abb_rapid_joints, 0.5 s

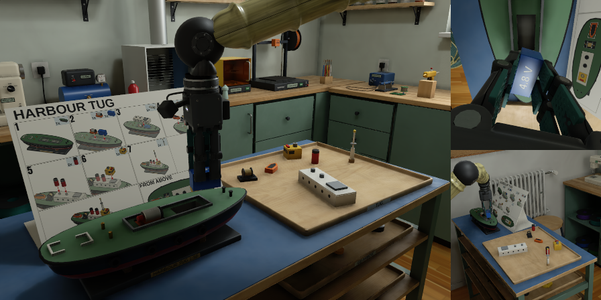R joints 136 35 42 100 -55 -70 -8, 751 -210 152, -1 0 -100, 78 -62 0, 27. Torso joints 546. Camera 363 333 407, 50 -80 -31, -85 -53 -1
MoveAbsJ [135.7,34.7,41.8,100.0,-55.0,-70.3,-8.5], vmax, fine, tool0;
g_MoveTo 27.4;
Set_torso [546.0];

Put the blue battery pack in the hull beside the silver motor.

MoveAbsJ [131.2,31.7,45.5,97.7,-56.5,-70.4,-22.5], vmax, fine, tool0;
g_MoveTo 17.7;
